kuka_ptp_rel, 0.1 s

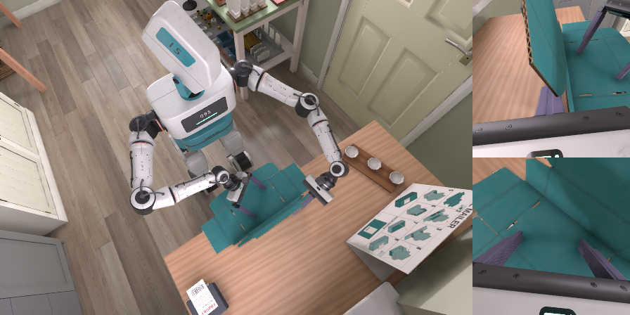R joints 93 26 -109 114 49 -53 69, 494 18 799, 49 37 -79, 59 -80 0, 128. L joints 78 32 -83 49 136 -68 -82, 628 118 841, 8 -81 -59, -99 -10 0, 0. Torso joints 260. Base. Camera 742 -133 1954, -39 14 -91, 53 84 -9

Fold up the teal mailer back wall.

R: GRIP(128.0)
L: PTP_REL {A1 0.83, A2 -0.13, A3 -1.05, A4 -0.45, A5 -1.42, A6 -0.31, A7 0.97}
L: GRIP(0.3)
